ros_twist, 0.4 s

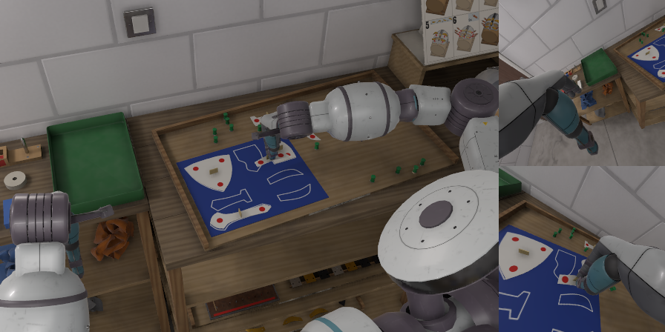R 799 -35 93, 2 0 -100, 97 -26 2, 0, tips 21 47 153, 25 64 155, 9 56 78. L 561 562 311, 0 0 -100, -100 0 0, 119, tips 21 14 152, 30 -130 154, 6 -130 154. Base. Camera -179 544 1221, 61 -32 -72, -45 -89 1

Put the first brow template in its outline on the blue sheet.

right_twist: {linear: {x: -0.061, y: -0.052, z: -0.112}, angular: {x: 0.00, y: 0.00, z: 0.00}}
right_gripper: {position: 0.000}
right_thumb: {thumb_x: 0.000, thumb_y: 0.000, thumb_z: 0.000}
right_index: {index_x: 0.000, index_y: 0.000, index_z: 0.000}
right_middle: {middle_x: 0.000, middle_y: 0.000, middle_z: 0.000}
left_twist: {linear: {x: 0.000, y: 0.000, z: 0.000}, angular: {x: 0.00, y: 0.00, z: 0.00}}
left_gripper: {position: 0.119}
left_thumb: {thumb_x: 0.000, thumb_y: 0.000, thumb_z: 0.000}
left_index: {index_x: 0.000, index_y: 0.000, index_z: 0.000}
left_middle: {middle_x: 0.000, middle_y: 0.000, middle_z: 0.000}
cmd_vel: {linear: {x: 0.000, y: 0.000}, angular: {z: 0.000}}
